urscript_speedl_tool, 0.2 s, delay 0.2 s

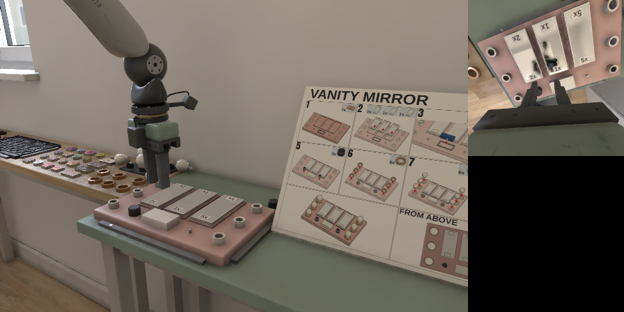R -154 250 643, 2 100 0, 70 -2 -72, 33. Base. Camera 1061, 0 30 95, 100 1 0

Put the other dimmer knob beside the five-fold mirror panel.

speedl(in_tool([0.239, 0.079, 0.036, -0.08, 0.11, 0.89]), a=5)
rq_move(179)
set_base([0.000, 0.000, 0.00])
